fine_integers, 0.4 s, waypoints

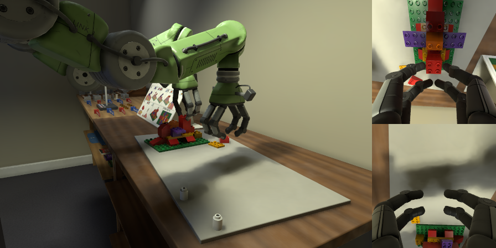R 521 -36 830, 0 0 -100, -98 -21 0, 35, tips 18 -26 131, 18 26 130, -18 26 131, -18 -26 131. L 503 184 855, 14 3 -99, -15 99 0, 33, tips 18 25 147, 18 -25 146, -18 -9 142, -18 9 142. Base. Camera 174 -596 1018, 37 90 -23, 93 -38 0
52096,-3572,82993,24448,-19680,4,3550,1829,-2587,13086,1842,2563,13026,-1842,2617,13086,-1842,-2603,13089,50260,18450,85505,-2276,29927,220,3323,1810,2455,14661,1842,-2468,14645,-1842,-924,14193,-1842,934,14191,0,0,0

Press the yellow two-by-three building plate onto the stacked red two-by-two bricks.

54230,5379,80674,24453,-19696,-10,3550,1830,-2565,13109,1842,2570,13035,-1842,2629,13114,-1842,-2568,13063,48570,22011,88219,-5490,29819,20,4348,1811,2942,14662,1842,-2965,14649,-1842,-2775,14584,-1842,2795,14636,3,-1,-4
